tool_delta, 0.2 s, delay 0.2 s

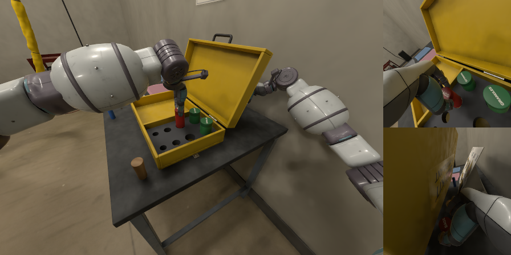R 209 329 606, -63 71 -32, -45 0 89, 64, tips 21 15 153, 30 100 155, 6 101 155. L -50 301 519, 0 100 1, 10 1 -99, 34, tips 21 -31 153, 30 -84 154, 5 -86 154. Base. Head -22 38. Camera 440, 0 62 79, 100 0 0

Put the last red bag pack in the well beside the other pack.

R497502510501500499501t500500500i500500500m500500500 L500500510500500500485t503478495i500514496m501509497
